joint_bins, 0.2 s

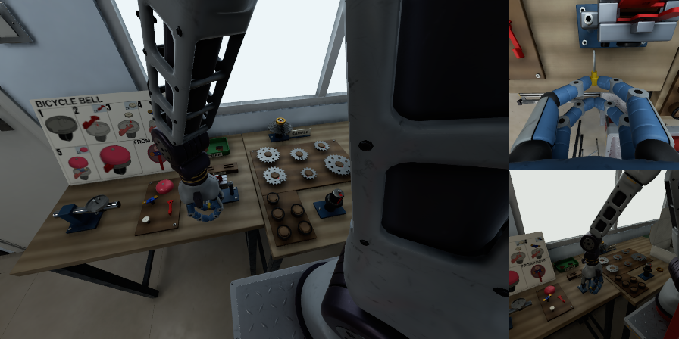R joints -42 16 133 3 33 129, 579 258 58, -5 0 -100, 1 -100 0, 6, tips 19 -10 146, 18 12 146, -18 5 145, -18 -5 145. Torso joints 342. Base. Camera 312 175 504, 67 -13 -73, -20 -98 0

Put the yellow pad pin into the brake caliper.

139 115 128 134 147 113 0 128 128 128 128 128 128 128 128 128 128 128 128 128 128 128 128
